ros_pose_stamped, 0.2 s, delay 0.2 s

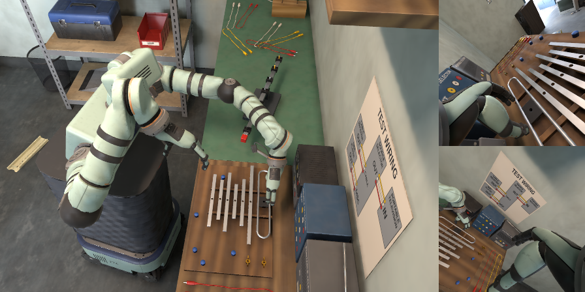R 482 -261 456, 0 0 -100, 100 0 0, 81, tips 13 -10 103, 18 89 104, 3 90 105. L 673 -40 68, 0 0 -100, -21 98 0, 48, tips 13 -9 105, 18 -70 105, 4 -70 106. Base. Camera 726 -757 1134, -20 62 -76, 95 30 -1
right_pose: {position: {x: 0.4816, y: -0.2613, z: 0.4561}, orientation: {x: -0.708, y: -0.707, z: 0.001, w: 0.001}}
right_gripper: {position: 0.0806}
right_thumb: {thumb_x: 0.0126, thumb_y: -0.0104, thumb_z: 0.1033}
right_index: {index_x: 0.0178, index_y: 0.0890, index_z: 0.1043}
right_middle: {middle_x: 0.0034, middle_y: 0.0896, middle_z: 0.1053}
left_pose: {position: {x: 0.6728, y: -0.0395, z: 0.0675}, orientation: {x: -0.108, y: 0.994, z: 0.001, w: 0.000}}
left_gripper: {position: 0.0483}
left_thumb: {thumb_x: 0.0127, thumb_y: -0.0091, thumb_z: 0.1049}
left_index: {index_x: 0.0175, index_y: -0.0696, index_z: 0.1055}
left_middle: {middle_x: 0.0037, middle_y: -0.0704, middle_z: 0.1055}
base: {forward: 0.0000, left: 0.0000, turn_left: 0.000}

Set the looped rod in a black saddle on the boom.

right_pose: {position: {x: 0.4831, y: -0.2666, z: 0.4543}, orientation: {x: -0.708, y: -0.706, z: 0.000, w: 0.002}}
right_thumb: {thumb_x: 0.0126, thumb_y: -0.0103, thumb_z: 0.1033}
left_pose: {position: {x: 0.6733, y: -0.0434, z: 0.0664}, orientation: {x: -0.108, y: 0.994, z: 0.003, w: 0.000}}
left_gripper: {position: 0.0487}
left_thumb: {thumb_x: 0.0128, thumb_y: -0.0089, thumb_z: 0.1049}
left_index: {index_x: 0.0172, index_y: -0.0700, index_z: 0.1054}
left_middle: {middle_x: 0.0037, middle_y: -0.0705, middle_z: 0.1055}
base: {forward: -0.0001, left: 0.0004, turn_left: 0.000}
